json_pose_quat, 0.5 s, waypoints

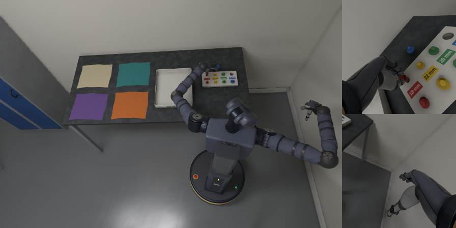R 374 -483 226, 0 0 -100, 100 0 0, 96, tips 15 -12 123, 21 106 124, 4 106 125, -13 107 122, -28 104 102. L 679 272 75, 0 0 -100, -100 2 0, 5, tips 16 -35 124, 24 -57 125, 5 -54 125, -10 -42 56, -22 -42 51. Base. Camera -574 76 1734, 42 21 -88, 27 -96 -9
{"right": {"position": [0.374, -0.483, 0.226], "rotation": [0.001, -0.707, -0.707, 0.000], "gripper": 0.096, "thumb": [0.015, -0.012, 0.123], "index": [0.021, 0.106, 0.124], "middle": [0.004, 0.106, 0.125], "ring": [-0.013, 0.107, 0.122], "little": [-0.028, 0.104, 0.102]}, "left": {"position": [0.679, 0.272, 0.075], "rotation": [0.003, -0.702, 0.713, 0.000], "gripper": 0.005, "thumb": [0.016, -0.035, 0.124], "index": [0.024, -0.057, 0.125], "middle": [0.005, -0.054, 0.125], "ring": [-0.010, -0.042, 0.056], "little": [-0.022, -0.042, 0.051]}, "base": [0.000, 0.000, 0.000]}

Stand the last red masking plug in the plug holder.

{"left": {"position": [0.677, 0.273, 0.064], "rotation": [0.002, -0.702, 0.712, 0.003], "gripper": 0.000, "thumb": [0.016, -0.048, 0.120], "index": [0.022, -0.052, 0.123], "middle": [0.006, -0.046, 0.122], "ring": [-0.010, -0.041, 0.057], "little": [-0.021, -0.042, 0.051]}, "base": [0.000, 0.000, 0.001]}
